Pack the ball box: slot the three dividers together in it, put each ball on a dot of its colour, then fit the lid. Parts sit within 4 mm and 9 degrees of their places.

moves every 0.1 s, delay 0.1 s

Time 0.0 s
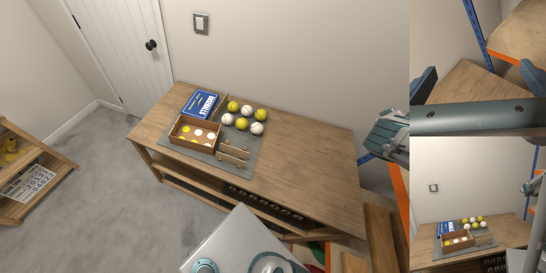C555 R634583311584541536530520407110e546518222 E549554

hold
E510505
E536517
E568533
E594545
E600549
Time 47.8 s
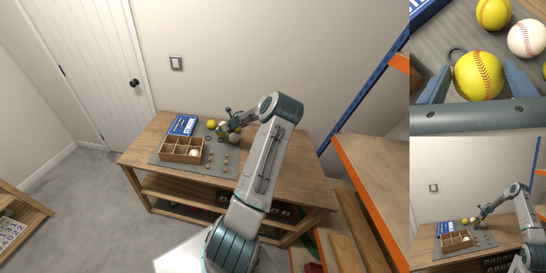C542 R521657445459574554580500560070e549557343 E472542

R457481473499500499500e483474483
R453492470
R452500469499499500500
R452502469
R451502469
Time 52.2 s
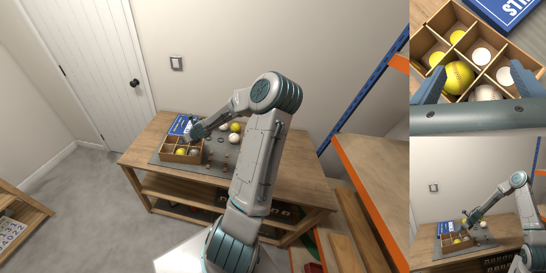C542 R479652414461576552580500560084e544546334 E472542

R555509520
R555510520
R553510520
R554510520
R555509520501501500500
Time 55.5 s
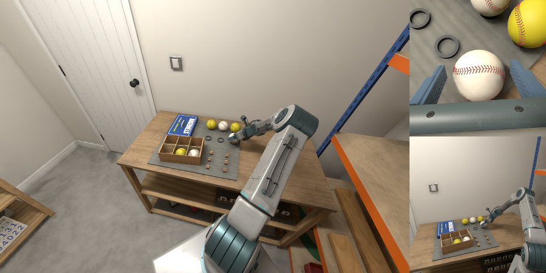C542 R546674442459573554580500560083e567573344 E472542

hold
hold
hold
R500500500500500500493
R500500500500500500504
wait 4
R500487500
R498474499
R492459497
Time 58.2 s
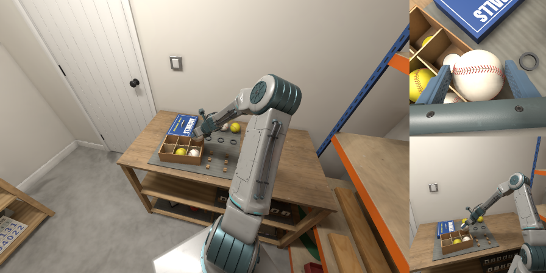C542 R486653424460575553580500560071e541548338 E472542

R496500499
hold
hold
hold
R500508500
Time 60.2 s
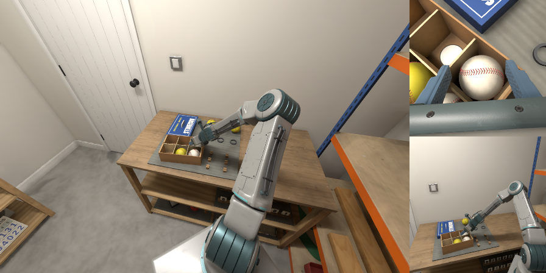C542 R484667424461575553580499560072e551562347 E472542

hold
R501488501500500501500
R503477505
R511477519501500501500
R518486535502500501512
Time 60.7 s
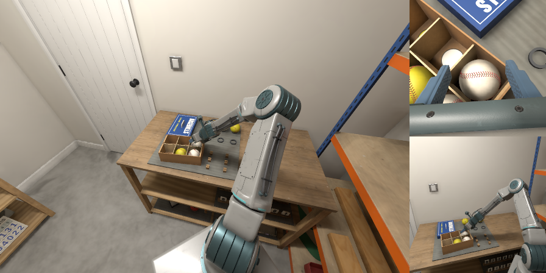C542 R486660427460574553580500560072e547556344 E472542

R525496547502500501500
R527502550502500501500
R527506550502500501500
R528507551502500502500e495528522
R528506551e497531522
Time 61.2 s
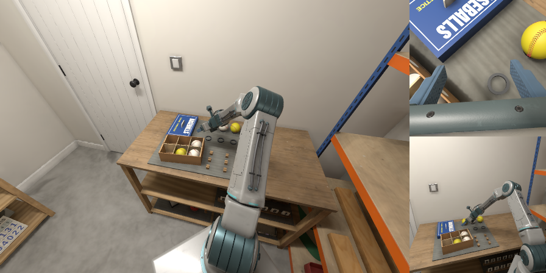C542 R499661452458572555580500561084e540564353 E472542

R527506550502501501500e496534523
R524505545502501501500
R521505538502501501500
R516503529
R512502521502500500500
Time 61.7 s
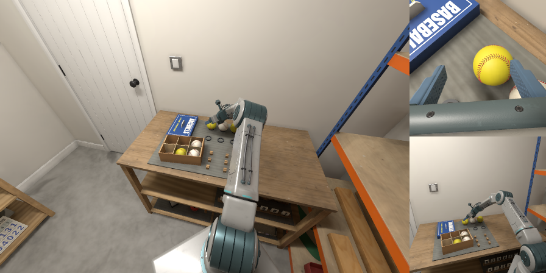C542 R511664473457570557580500560084e537581363 E472542

R506501513
R504501507
R501500503
hold
hold
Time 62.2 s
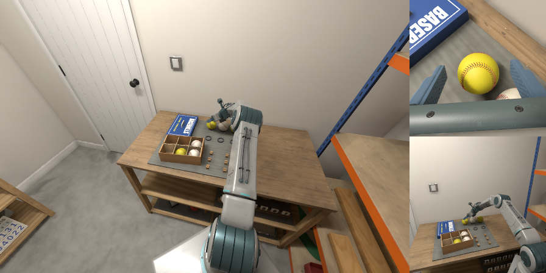C542 R513664477457569558580499560084e537585364 E472542

hold
R498506502
R496513503500500501500
R495518505
R496517505
R496515504
R496512503
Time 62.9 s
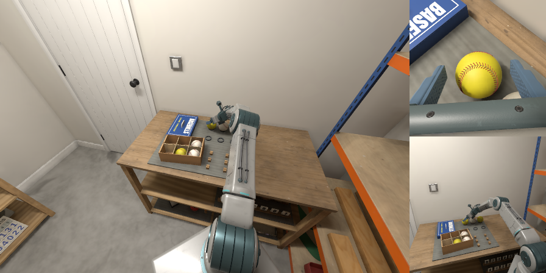C542 R511671479456569558580500560084e536592367 E472542

R497507503
R499503502
hold
hold
R500500499500500500481
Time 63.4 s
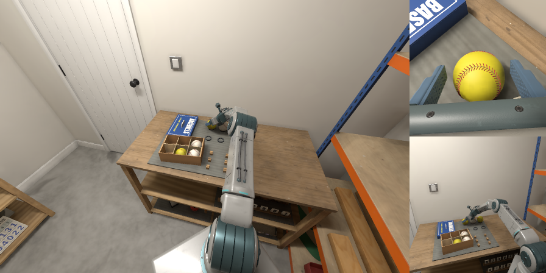C542 R510674480456569558580500560084e535594368 E472542

hold
R500500500
hold
R500500500500500500494
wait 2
R500488500
R499475499
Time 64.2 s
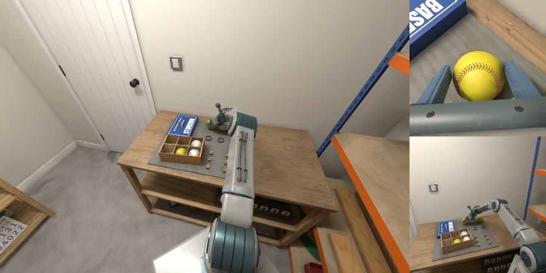C542 R510674480456569558580500560071e535593367 E472542

R496458496499500499500
R492451491
R484450483499500499500e491453482
R476457474499500499500e491452479
R468470466499500499500
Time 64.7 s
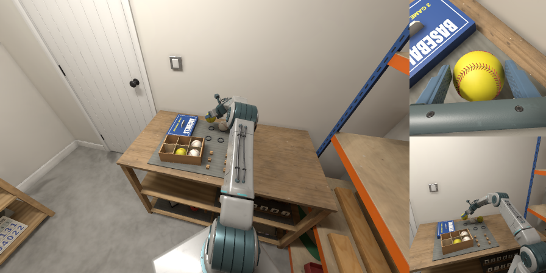C542 R505653475457570557580500560071e530573360 E472542

R463483461499500499500
R460495459498500499500
R460501459
R459505458
R460505458499499499500
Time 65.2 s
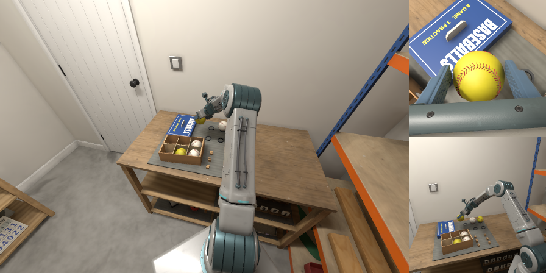C542 R486647455459572556580500560071e525555349 E472542

R460505458
R459505458
R460506458498500500500
R461505458
R459505458499500499500
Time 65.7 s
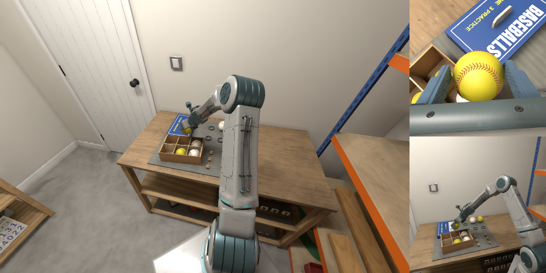C542 R467650435459573555580500560071e522549344 E472542

R461505459499500499500e488493494
R464504463
R468504468499499500500
R476503475
R483502482
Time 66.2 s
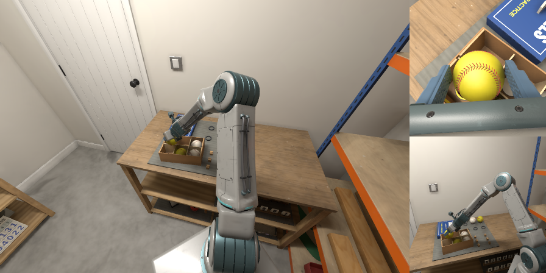C542 R446653414460575553580500561071e516546341 E472542

R490501489
R495500495
R498500498
hold
hold
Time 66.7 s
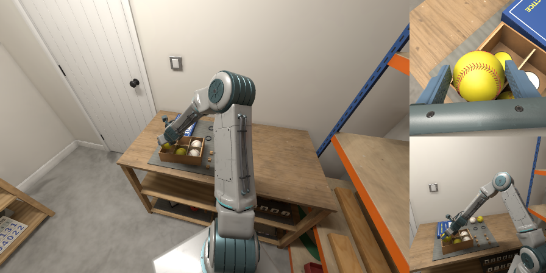C542 R442653410460575553579500561071e515546341 E472542

hold
R500509500
R501518500
R501525500
R501525500
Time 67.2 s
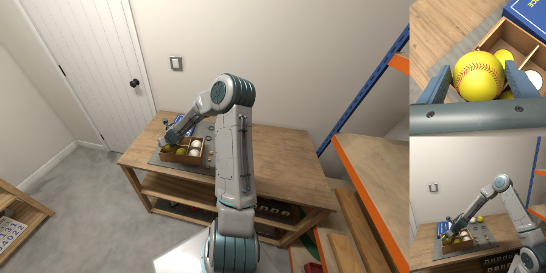C542 R443659410460575553579500561071e518552346 E472542

R500522499
R500517500
R500510500
R501505500500500499510
hold
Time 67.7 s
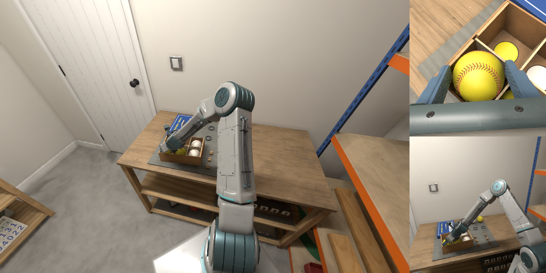C542 R443667410460575553579500561072e519558352 E472542

hold
hold
hold
R499500500500500500491
hold
R500500500
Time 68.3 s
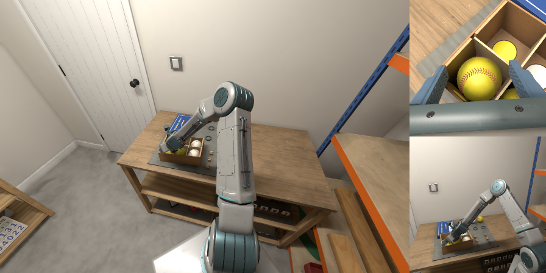C542 R443667410460575553579500561071e519558352 E472542

hold
hold
hold
R501488501
R505477503
R518476512501500501500
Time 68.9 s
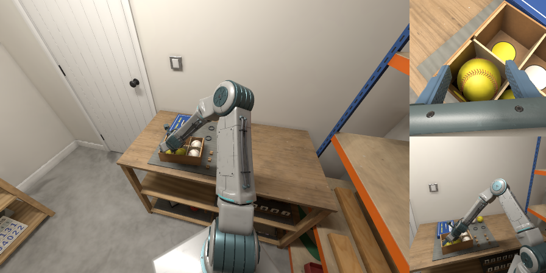C542 R443663410460575553579499561072e519554349 E472542

R534484522501501501512
R546494531
R548499532501500501500
R548504532
R549504533
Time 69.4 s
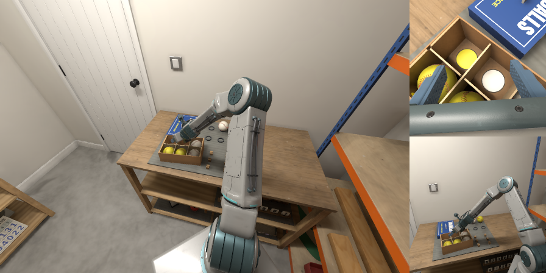C542 R465659425459573554580500560084e532555347 E472542

R548504532501500501500
R548503532
R550504533
R548503533501500500500
R547504532501500501500e513514506
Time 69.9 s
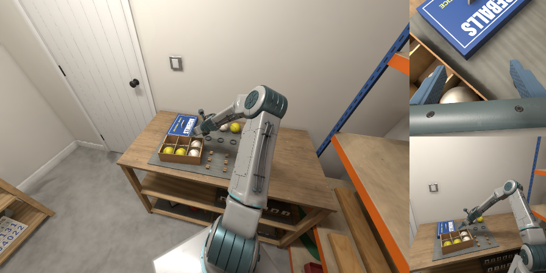C542 R490661442458572555580500560084e544561349 E472542

R548504532501501501500
R549503533501501501500
R548503532
R549503532502500500500
R547504531e505524512
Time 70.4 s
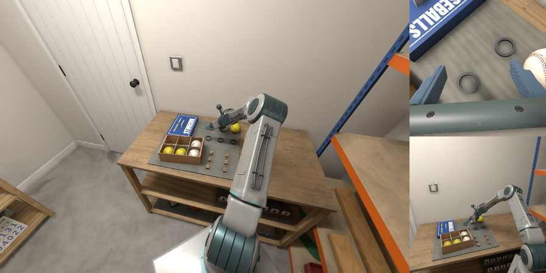C542 R513663457458571556580501560084e547568353 E472542

R543503529501500501500e503525512
R536502525501500501500
R528502519
R520501513
R511500508
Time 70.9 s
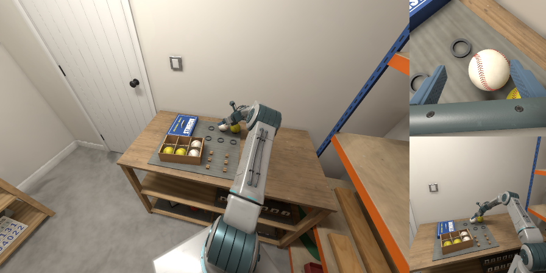C542 R532665469457570557580500560084e549581359 E472542

R506500505
hold
hold
R500500500
hold
R500501500
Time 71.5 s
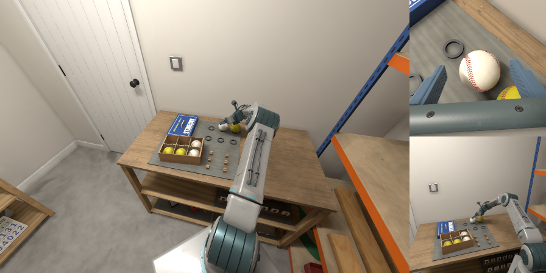C542 R534665471457570557580500560084e549584360 E472542

R499507502
R497513505
R496517507
R495516506
R496514505
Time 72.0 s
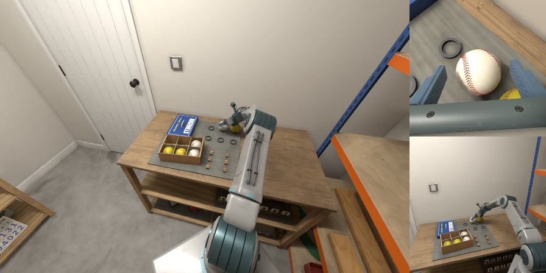C542 R533671474457570557580500560084e548589362 E472542

R497511504
R498507503
R499503501e496502502
Re496499500
hold
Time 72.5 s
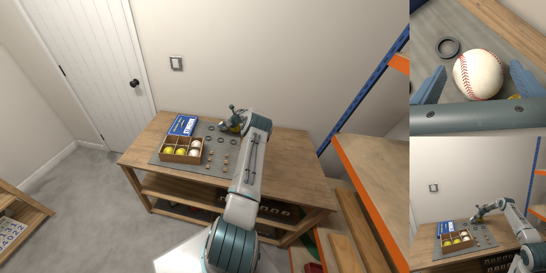C542 R532674475457570557580500560084e547593364 E472542

hold
R500500500500500500481
hold
hold
hold
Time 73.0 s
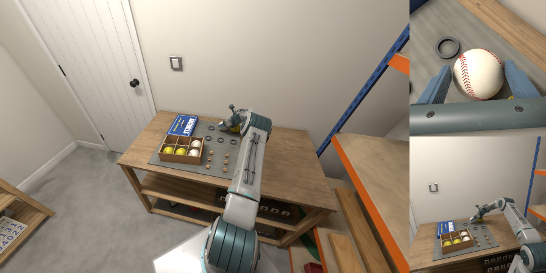C542 R532674475457570557580500560070e547592364 E472542

hold
hold
R498489499
R494479496
R480475486
R466480475499500499500
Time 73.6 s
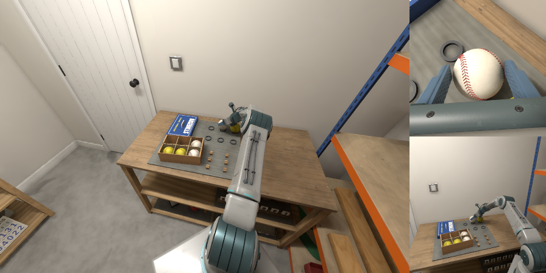C542 R530669474457570557580500560070e546589363 E472542

R457484468
R455485466
R455486466499500500500
R454486467
R453486467499499499500e489473484
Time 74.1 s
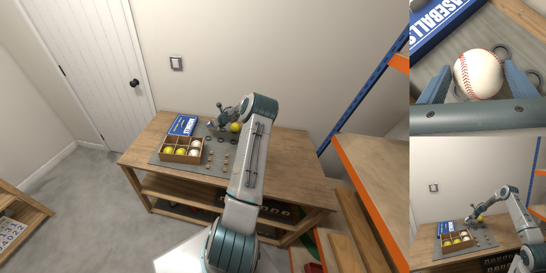C542 R508661457458571557580500560070e541568355 E472542

R455486467498499499500e488475485
R455486467e486476485
R454486467499500500500e484478486
R454487467499500499500e483479486
R455487468e481481486
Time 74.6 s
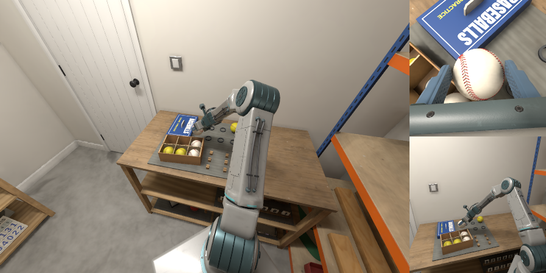C542 R482653438459573555580500560070e533553345 E472542

R459489470e482485488
R465493474499500500500e485489491
R474499481e491495497
R482504488499499500500e496501502
R491507494
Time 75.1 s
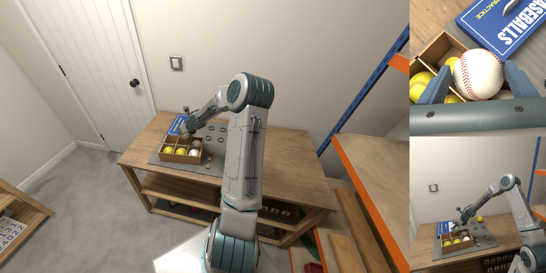C542 R466651427460574554580500560070e527548342 E472542

R497505497
hold
R500500500
hold
hold
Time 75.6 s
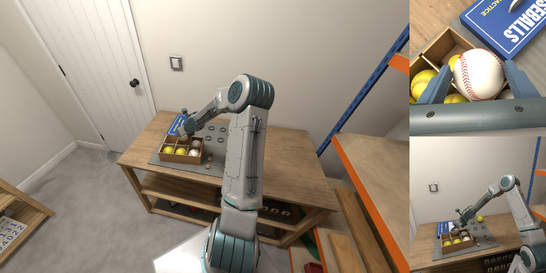C542 R465653426459574553579500561070e528549343 E472542

R501510500
R501520500
R502527500500501501500
R501526500
R500523499
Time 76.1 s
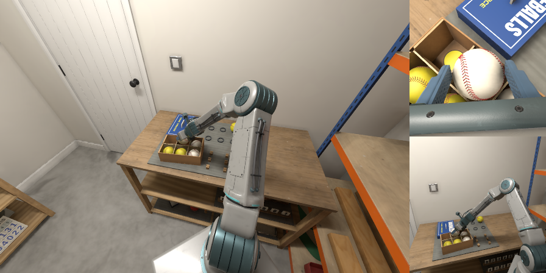C542 R465661426459574554580500560070e534556348 E472542

R500518500
R500511500
R500504500500500500510
R500501500
hold
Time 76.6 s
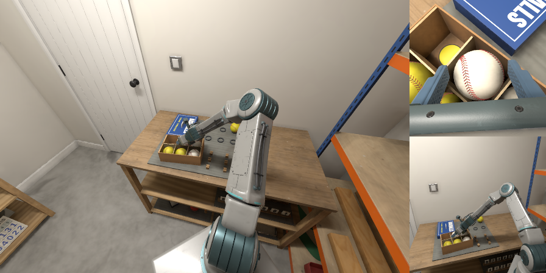C542 R465667426459574554580500560079e539565353 E472542

hold
hold
R501501499499499500492
hold
hold
R499499500500500500500
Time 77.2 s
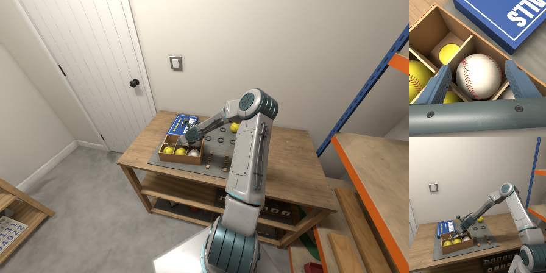C542 R465668426459574553580501560072e539564353 E472542

hold
hold
hold
R501488501
R505477503501501500500
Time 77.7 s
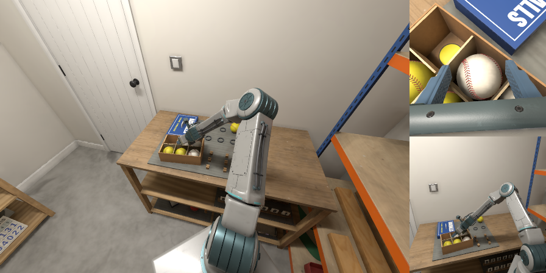C542 R465666426459574553580501560072e538563352 E472542

R520476509501502500500
R538485516501502501512
R550493523501502501500
R554500524
R553503524501502500500
